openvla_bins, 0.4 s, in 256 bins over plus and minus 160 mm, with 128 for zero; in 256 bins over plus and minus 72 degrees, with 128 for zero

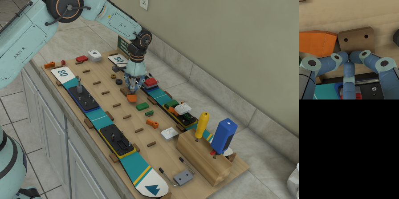R -73 -49 1195, -14 77 62, 7 -62 78, 4, tips 0 -11 147, 9 5 146, -8 5 147. Base. Camera 750, 13 -77 -62

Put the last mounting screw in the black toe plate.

130 119 121 128 128 128 0 128 128 128 128 128 128 127 128 128 128 128 128
